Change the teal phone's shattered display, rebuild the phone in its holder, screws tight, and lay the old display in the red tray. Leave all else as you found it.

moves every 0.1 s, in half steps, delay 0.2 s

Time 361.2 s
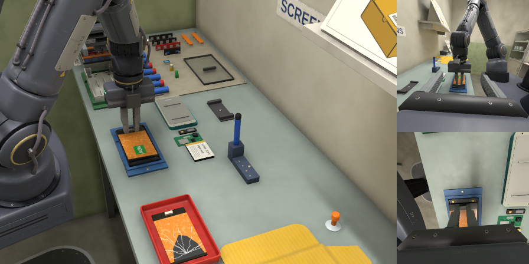C535 R458654468497600496592505538015e460538417 L440618508538500407407500462094e378552548

hold
R500502500502500499500
R500504500505500496500
R497506499507500495500
R497504499505500496500
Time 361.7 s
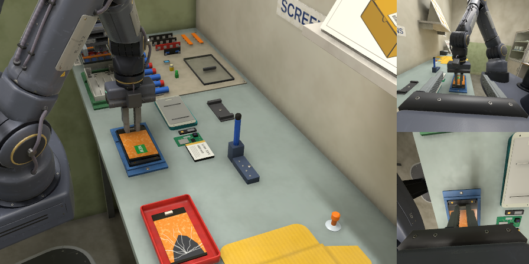C535 R459655469498600497592503538015e460538418 L440618508538500407407500462094e378552548

R499504496503500497500
hold
R499502496
hold
hold
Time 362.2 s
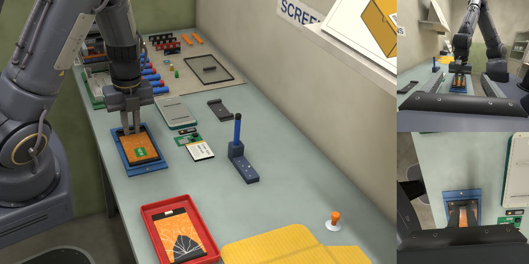C535 R459656468500600500592500538015e460538418 L440618508538500407407500462094e378552548

R499498498500500500513
hold
hold
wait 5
R499492498
R500482500500498500500
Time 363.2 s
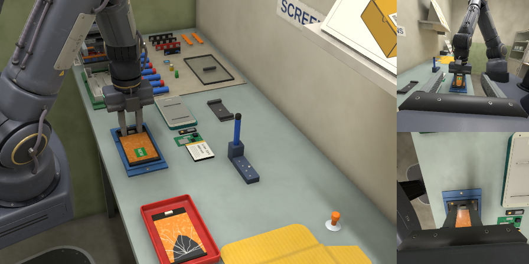C535 R459656468500600500592500538028e459538418 L440618508538500407407500462094e378552548

R505474509500486500500
R514472520500470500500
R527482539500446500500
R538494554500426500495
R542500561500416500500
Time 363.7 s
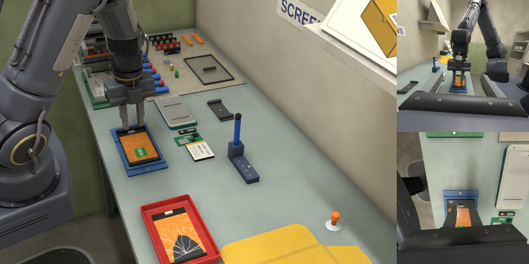C535 R461651472500600500585500553028e461538416 L440618507538500407407500462094e378552548

R543502563500414500491
R545502562500412500500
R545502562502412499496
R542502561502414499500
R538502556500420500500
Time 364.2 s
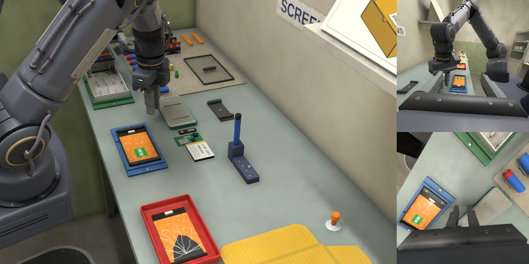C535 R473651489500600499521501598014e473550425 L440618508538500407407500462094e378552548

R529502543500438500500
R519500527502460499500
R511498513502480499500
hold
hold
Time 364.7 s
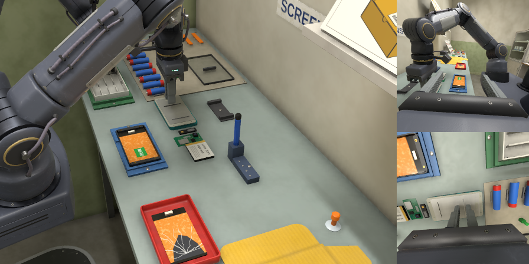C535 R481652502500600500464500593015e479559431 L440618508538500407407500462094e378552548

hold
hold
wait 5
R500510500
R500520500
R500520500500502500500
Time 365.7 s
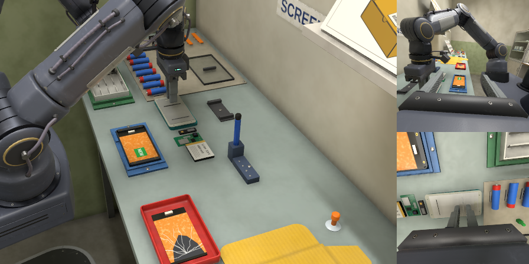C535 R482652502500600500464500593015e479559431 L440618508538500407407500462094e378552548

R499516498
R501508497
hold
hold
R499498498500500500485
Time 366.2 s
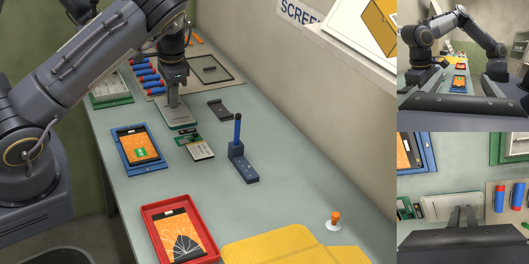C535 R482656502500600500465500593015e480561432 L440618508538500407407500462094e378552548

hold
hold
hold
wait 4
R497490499
R496480495
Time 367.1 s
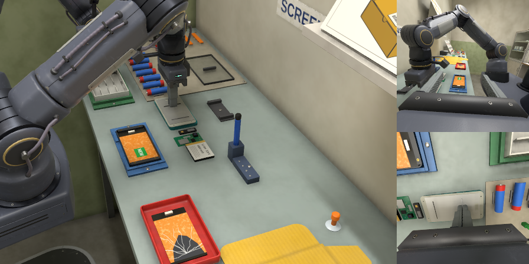C535 R482656502500600500465500593001e480561432 L440618508538500407407500462094e378552548

R492474484
R483472466
R468480437
R453492411500498500500
R447500400
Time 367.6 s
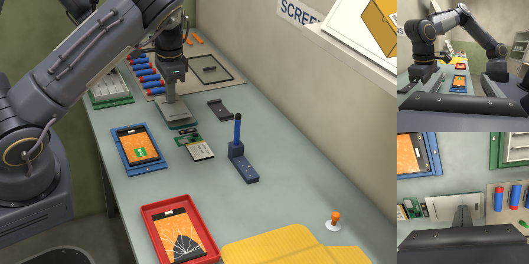C535 R479651497500600500465500593001e477555425 L440618508538500407407500462094e378552548

R447502398
R450502401
R452502407500498500500
R463502431
R476500453
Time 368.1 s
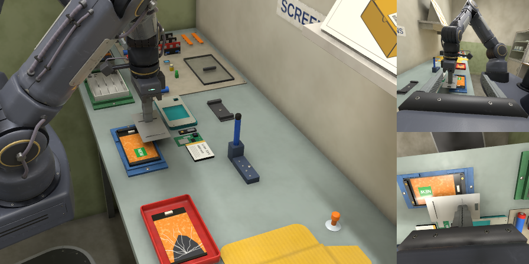C535 R466651470500600500463500593001e469543407 L440618508538500407407500462094e378552548

R487500477499500503500
hold
hold
R499498498
hold
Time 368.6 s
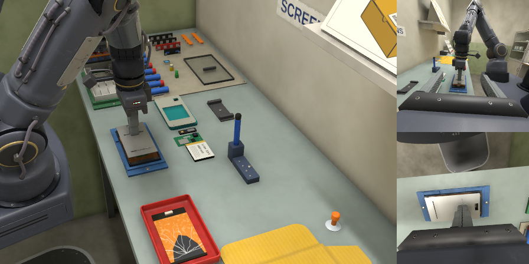C535 R461651461499600500463500593001e467541403 L440618508538500407407500462094e378552548

hold
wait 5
R500506500501500504500
R500512500502500510500
R499512498
R497510499
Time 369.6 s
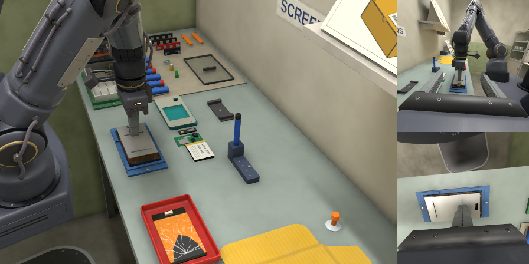C535 R461653462496600500463498593001e468542403 L440618508538500407407500462094e378552548

hold
R499502498
R501500497
R501500497
R501498497
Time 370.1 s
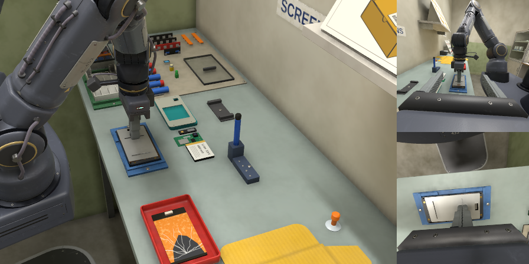C535 R461654461495600500463498593001e469543403 L440618508538500407407500462094e378552548

R502498499
R500502500499500498500
R499504498500500496500
R497506499500500494500
R497506499500500494500
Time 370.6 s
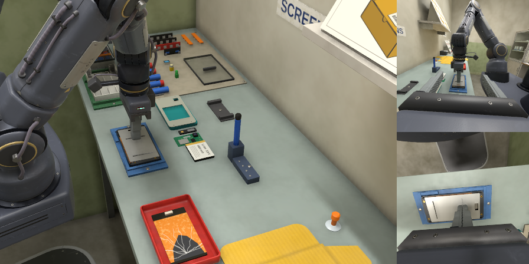C535 R462655461497600500463498593001e469543404 L440618508538500407407500462094e378552548

hold
R497502499
hold
hold
hold
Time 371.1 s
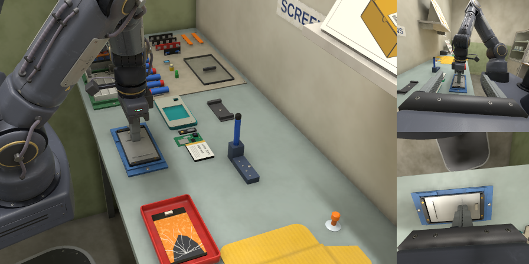C535 R462656462499600500463500593001e469543405 L440618508538500407407500462094e378552548

R499498498500500500512
hold
hold
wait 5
R499490498
R499482498500502500500
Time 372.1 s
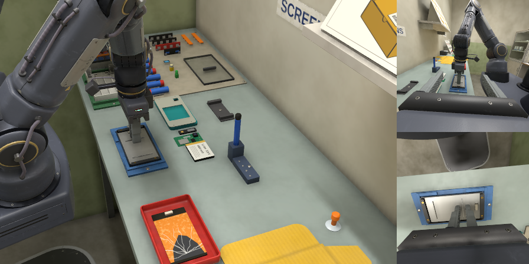C535 R462656462499600500463500593013e469543405 L440618508538500407407500462094e378552548

R507474502499514503500
R520472507498532505504
R535482514499556509500
R546494519500576511515
R550498520500584513500
